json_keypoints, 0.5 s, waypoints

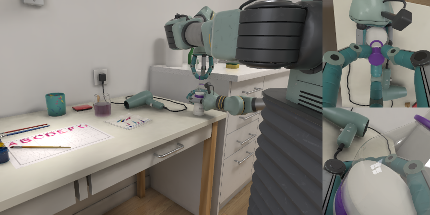R 684 260 71, 63 78 -1, 78 -63 0, 0, tips 0 -6 141, 5 2 141, -4 3 140. L 633 215 177, 0 0 -100, -100 9 0, 17, tips 0 16 146, 13 -8 146, -16 -9 146. Camera -363 404 309, 96 -1 -27, -1 -100 1
{"right": {"points": [608.2, 166.8, 71.5, 676.1, 266.3, 70.6, 691.6, 253.7, 70.6], "thumb": [0.0, -6.3, 141.0], "index": [4.9, 2.4, 140.9], "middle": [-4.0, 2.8, 140.1]}, "left": {"points": [633.7, 214.9, 296.9, 614.8, 216.9, 176.9, 651.7, 213.5, 176.8], "thumb": [0.0, 16.1, 145.9], "index": [13.4, -7.8, 145.9], "middle": [-15.7, -9.0, 146.0]}}

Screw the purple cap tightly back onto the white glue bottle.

{"right": {"points": [608.6, 165.3, 69.3, 657.6, 279.7, 68.7, 709.6, 238.2, 69.0], "thumb": [0.0, 22.6, 118.0], "index": [-32.0, -16.7, 98.9], "middle": [30.3, -18.8, 100.1]}, "left": {"points": [634.0, 215.0, 281.4, 622.6, 216.4, 161.5, 644.6, 214.3, 161.4], "thumb": [0.0, 3.0, 139.0], "index": [-4.6, 0.5, 135.0], "middle": [3.4, 1.5, 134.4]}}
